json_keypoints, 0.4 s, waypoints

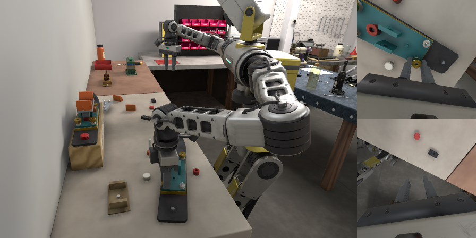R 336 -390 211, 0 0 -100, 81 -59 0, 34. L 333 339 45, 0 0 -100, -22 97 0, 23. Base. Camera 319 908 514, -3 -91 -42, -100 1 3
{"right": {"points": [335.9, -389.9, 331.5, 313.6, -374.1, 211.5, 357.4, -406.0, 211.4]}, "left": {"points": [332.3, 338.9, 165.4, 327.8, 359.9, 45.4, 337.4, 317.8, 45.4]}, "base": [0.0, 0.0, 0.000]}

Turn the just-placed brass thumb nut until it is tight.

{"right": {"points": [337.8, -388.0, 331.6, 315.0, -373.0, 211.6, 358.8, -404.9, 211.6]}, "left": {"points": [332.0, 339.1, 157.6, 333.8, 348.9, 37.6, 331.1, 329.1, 37.6]}}
